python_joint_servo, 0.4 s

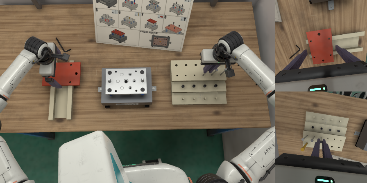R joints 97 61 -105 88 -86 81 -148, 489 -391 117, 0 0 -100, 10 100 0, 11. L joints 83 35 -94 68 -92 80 -62, 573 255 64, 0 0 -100, -100 10 0, 128. Torso joints 383. Base. Camera 178 -46 1104, 25 -3 -97, -12 -99 1
right.servo_j([1.691, 1.073, -1.840, 1.543, -1.507, 1.410, -2.588])
right.gripper.move(0.011)
left.servo_j([1.449, 0.608, -1.642, 1.184, -1.612, 1.399, -1.084])
left.gripper.move(0.128)
torso.move(0.383)
base.move(0.000, 0.000, 0.000)

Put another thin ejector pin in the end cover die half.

right.servo_j([1.722, 1.078, -1.821, 1.550, -1.496, 1.455, -2.587])
right.gripper.move(0.009)
left.servo_j([1.449, 0.609, -1.642, 1.185, -1.612, 1.399, -1.084])
